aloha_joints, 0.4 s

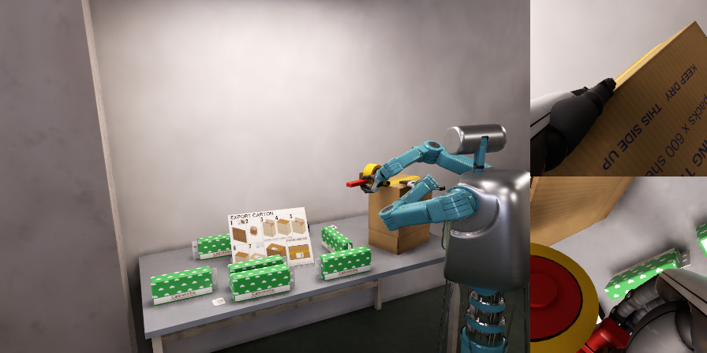R joints 121 -3 -101 86 63 -90 -79, 578 22 1181, 98 -20 0, 0 -3 -100, 18, tips 18 30 125, 24 63 126, 6 63 126. L joints 72 -8 -73 105 11 -81 64, 434 -209 1070, 34 -34 -88, -75 46 -47, 31, tips 56 -104 74, 27 -145 96, 5 -154 101. Torso joints 305. Base. Camera -392 1567 1607, 73 -66 -21, -68 -73 -5
[1.254, -0.134, -1.278, 1.832, 0.192, -1.421, 1.121, 0.32, 0.056, -0.104, 0.074, 0.027, -0.145, 0.096, 0.005, -0.154, 0.101, 2.119, -0.057, -1.769, 1.508, 1.095, -1.570, -1.385, 0.19, 0.018, 0.030, 0.125, 0.024, 0.063, 0.126, 0.006, 0.063, 0.126, 0.305, 0.000, 0.000, 0.000]

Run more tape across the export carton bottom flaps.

[1.252, -0.137, -1.272, 1.814, 0.227, -1.427, 1.113, 0.16, 0.056, -0.104, 0.074, 0.027, -0.144, 0.096, 0.003, -0.139, 0.115, 2.091, -0.070, -1.762, 1.498, 1.065, -1.604, -1.411, 0.03, 0.016, 0.036, 0.124, 0.023, 0.057, 0.124, 0.006, 0.060, 0.123, 0.306, 0.000, 0.000, 0.000]
